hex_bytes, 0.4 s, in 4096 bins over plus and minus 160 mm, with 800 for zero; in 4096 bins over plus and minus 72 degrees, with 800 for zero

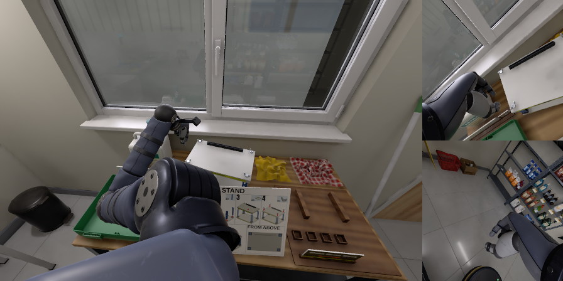R 544 489 -20, 0 100 -1, 43 -1 -90, 7, tips 15 31 125, 16 62 125, 6 44 75, -9 41 66, -21 39 59. L -121 464 568, 0 100 0, -17 0 -99, 7, tips 15 -31 124, 15 -62 125, 6 -44 74, -10 -40 66, -21 -39 59. Base. Head 72 39. Camera 797, 0 63 78, 100 0 0

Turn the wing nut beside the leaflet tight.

800800800800800800EDD8008008008008008008008008008008008008008008008047FE9918077FE800ECF800800800800800800800800800800800800800800800800800800800800
